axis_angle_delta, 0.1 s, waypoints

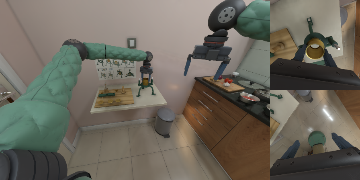R 616 -81 362, 0 0 -100, 0 -100 0, 110. L 891 257 143, 0 0 -100, 3 -100 0, 55. Camera 146 37 534, 76 34 -55, 41 -91 0

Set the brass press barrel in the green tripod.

right position: 0.1 0.0 0.0; rotation: 0.68 -0.74 0.00 0.1
left position: 0.0 0.0 -2.1; rotation: 0.10 -0.26 0.96 0.4; gripper: 4.5
